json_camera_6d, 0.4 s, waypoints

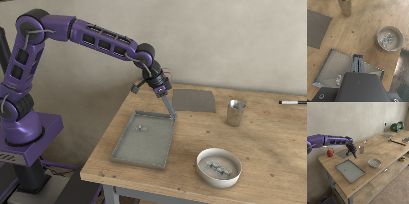R 68 35 908, 40 76 51, 11 51 -85, 2. Camera 652, 0 -85 -52
{"arm": {"position": [0.068, 0.035, 0.908], "rotation": [0.909, -0.397, -0.126, 0.106, 0.515, -0.851], "gripper": 0.002}}

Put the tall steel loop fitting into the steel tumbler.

{"arm": {"position": [0.210, -0.010, 0.955], "rotation": [0.734, -0.608, -0.304, 0.081, 0.522, -0.849], "gripper": 0.000}}
